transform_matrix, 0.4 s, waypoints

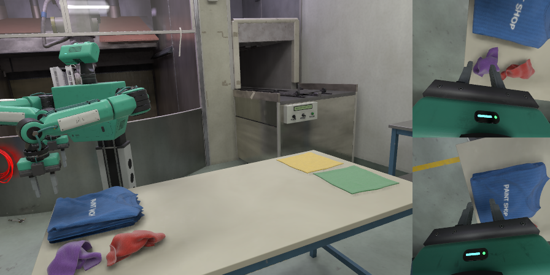R 442 -11 1039, -1 0 -100, -41 91 0, 40. L 715 114 1038, -8 -3 -100, -41 91 0, 40. Base. Camera 1521 707 1383, -97 -7 -23, -5 100 -7
right matrix: -0.910 -0.414 -0.008 0.442 -0.414 0.910 -0.002 -0.011 0.008 0.001 -1.000 1.039; gripper: 0.040
left matrix: -0.907 -0.413 -0.085 0.715 -0.412 0.911 -0.034 0.114 0.091 0.004 -0.996 1.038; gripper: 0.040
base: 0.000 0.000 0.000

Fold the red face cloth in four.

right matrix: -0.910 -0.414 -0.008 0.442 -0.414 0.910 -0.003 -0.011 0.009 0.001 -1.000 1.039
left matrix: -0.632 -0.774 -0.054 0.711 -0.773 0.634 -0.039 0.180 0.064 0.017 -0.998 1.044
